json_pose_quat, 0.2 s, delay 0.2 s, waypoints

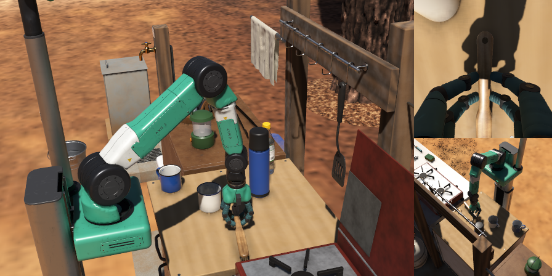R 467 145 45, 1 11 -99, 99 -13 0, 14, tips 19 -12 146, 18 18 146, -18 16 146, -18 -13 146. Camera 89 -1239 1072, 18 88 -45, 97 -23 -5
{"arm": {"position": [0.467, 0.145, 0.045], "rotation": [0.036, -0.751, -0.658, -0.040], "gripper": 0.014, "thumb": [0.019, -0.012, 0.146], "index": [0.018, 0.018, 0.146], "middle": [-0.018, 0.016, 0.146], "ring": [-0.018, -0.013, 0.146]}}

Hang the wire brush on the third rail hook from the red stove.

{"arm": {"position": [0.466, 0.144, 0.090], "rotation": [0.039, -0.749, -0.661, -0.042], "gripper": 0.000, "thumb": [0.019, 0.012, 0.133], "index": [0.018, -0.016, 0.127], "middle": [-0.018, -0.017, 0.127], "ring": [-0.018, 0.019, 0.127]}}
